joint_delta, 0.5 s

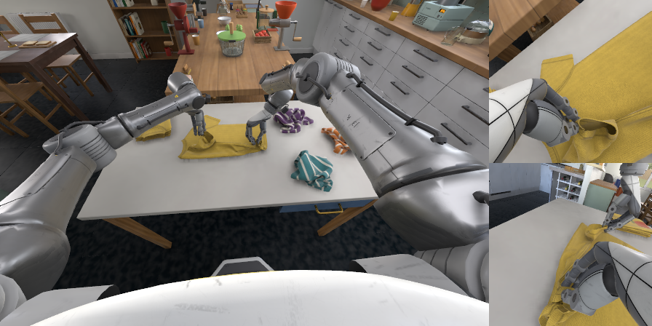R joints 93 18 -144 37 -160 -74 -88, 675 -109 850, -35 0 -94, 0 100 0, 0, tips 18 46 132, 24 62 135, 6 60 134, -11 56 132. L joints 64 36 -60 80 62 -84 53, 723 148 880, -43 -1 -90, -90 1 43, 0, tips 19 -52 132, 28 -62 137, 6 -52 133, -11 -51 132. Torso joints 722. Base. Camera 132 -6 1412, 60 -5 -80, -9 -100 0

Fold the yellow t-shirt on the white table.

R386429542215448331569500t501514494i498489496m500496498r500499500 L530421484305536526398500t501487495i495517494m500501499 B500500500
